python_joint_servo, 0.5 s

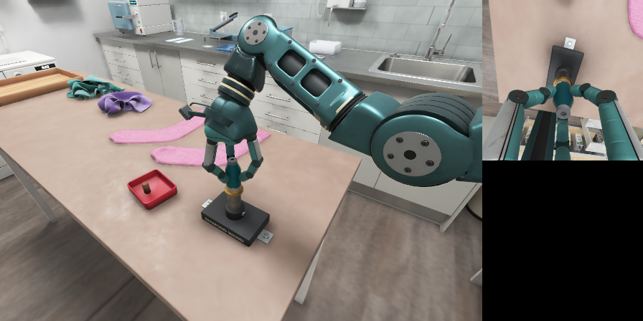R joints 16 57 56 41 -104 110, 645 -84 153, -1 0 -100, -37 -93 0, 26, tips 0 -20 152, 19 11 152, -19 11 152. Torso joints 845. Base. Camera 436 227 460, 42 -69 -60, -86 -51 -2
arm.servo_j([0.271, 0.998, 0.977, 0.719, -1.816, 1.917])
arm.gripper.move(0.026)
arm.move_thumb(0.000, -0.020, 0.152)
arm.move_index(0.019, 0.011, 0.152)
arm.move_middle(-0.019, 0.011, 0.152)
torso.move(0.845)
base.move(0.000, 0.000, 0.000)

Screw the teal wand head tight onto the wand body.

arm.servo_j([0.199, 0.818, 1.373, 0.271, -1.548, 2.793])
arm.gripper.move(0.009)
arm.move_thumb(0.000, 0.008, 0.134)
arm.move_index(-0.018, -0.010, 0.124)
arm.move_middle(0.017, -0.010, 0.124)
